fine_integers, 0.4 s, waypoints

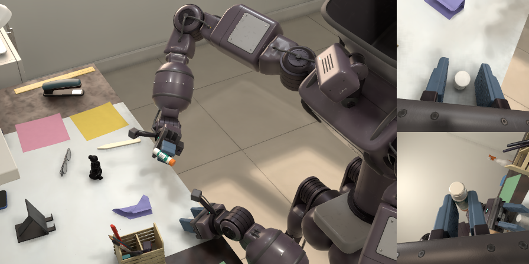R 674 -230 165, 44 86 25, 49 1 -87, 17. L 668 -100 26, 35 -79 -50, -91 -41 -1, 40. Camera 1140 818 1198, -37 -68 -64, -88 48 -1
67431,-23040,16497,-13559,154,-7825,1737,66804,-9994,2569,19497,-12725,11372,3963

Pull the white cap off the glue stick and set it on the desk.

67427,-23053,16497,-13570,152,-7820,934,66605,-9329,6569,19099,-11395,11131,3963
